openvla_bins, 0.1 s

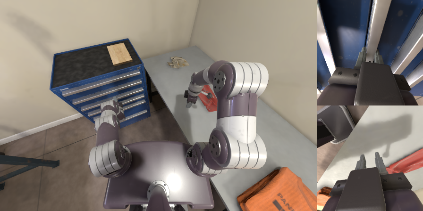R 201 -11 712, 1 54 84, 20 -82 53, 30. L -414 -66 1011, -42 -76 50, 1 55 84, 24. Base. Head 0 57. Camera 1520, 0 -53 -84

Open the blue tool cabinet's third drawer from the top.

128 128 128 128 128 128 81 128 129 127 128 128 128 1 128 128 128 128 128
